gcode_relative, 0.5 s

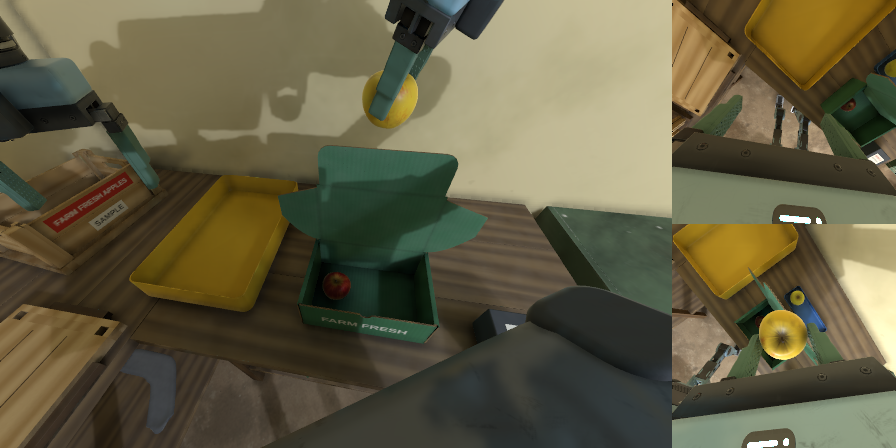R 444 -193 424, 38 10 -92, 59 -79 16, 63. L 500 172 342, 0 0 -100, 0 -100 0, 110. Base. Head -20 46. Camera 192 -27 504, 65 -24 -72, -34 -94 0

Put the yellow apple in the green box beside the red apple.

T1 G91 G1 X-28.8 Y12.3 Z-118.3 A1.0 B1.2 C-8.2 S59.3
